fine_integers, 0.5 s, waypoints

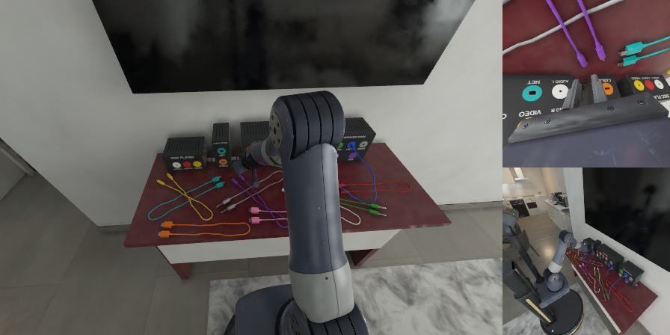R 618 130 59, 52 26 -81, -46 89 -1, 23. Base. Head -6 46. Camera 22 146 676, 69 -7 -72, -10 -100 0
61827,13026,5900,-5962,24540,1850,2251,0,0,0,-995,7982

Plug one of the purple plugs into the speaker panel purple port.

61090,12663,1477,-6666,24429,2060,2251,-7,2,0,-991,7984
